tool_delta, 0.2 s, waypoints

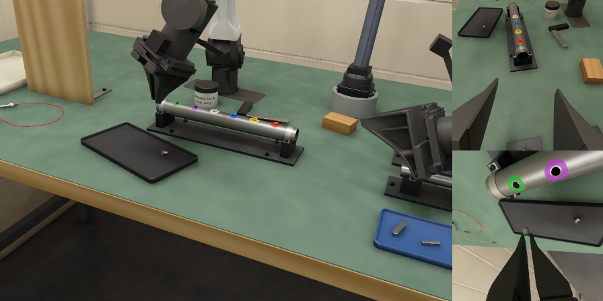R -108 301 756, -52 85 -6, 70 38 -61, 8. L 253 280 649, -75 45 49, 62 19 76, 75. Camera 1189, 2 47 88, 100 -4 0

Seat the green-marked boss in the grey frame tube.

R518499487506478524497 L500500500
